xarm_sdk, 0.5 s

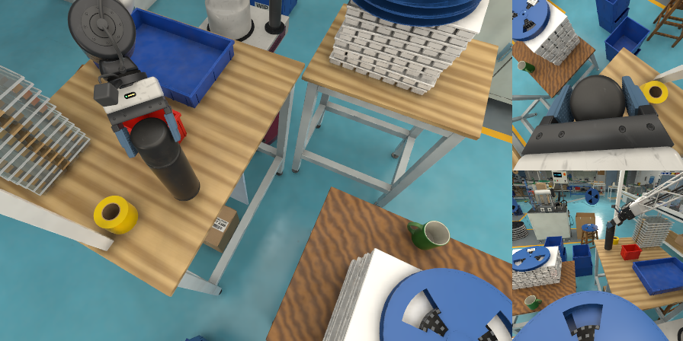R 815 337 1118, 47 55 -69, 76 -65 0, 73. Camera 967 639 1555, -38 -22 -90, -45 89 -3
arm.set_servo_cartesian([815.0, 336.6, 1118.1, -179.8, -46.5, 49.5])
arm.set_gripper_position(657)

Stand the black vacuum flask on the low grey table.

arm.set_servo_cartesian([815.3, 336.6, 1136.1, -180.0, -46.6, 49.6])
arm.set_gripper_position(570)
